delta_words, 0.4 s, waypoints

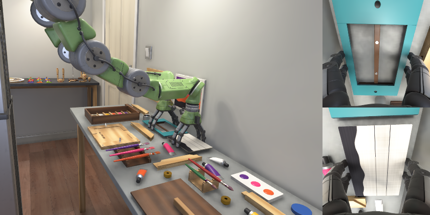R 154 402 984, 0 100 0, 88 0 48, 126, tips 18 -71 146, 18 72 146, -18 72 146, -18 -71 146. L 41 402 1184, 0 100 0, -87 0 -49, 126, tips 18 78 144, 18 -78 144, -18 -78 144, -18 78 144. Base. Camera 419, 2 25 97, 100 -7 0

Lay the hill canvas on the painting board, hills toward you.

R right 0 tipaway 0 close 16t500514505i500479506m500479506r500519506 L down 2 tipaway 0 close 2t500492503i500513505m500514505r500485505 B500500500
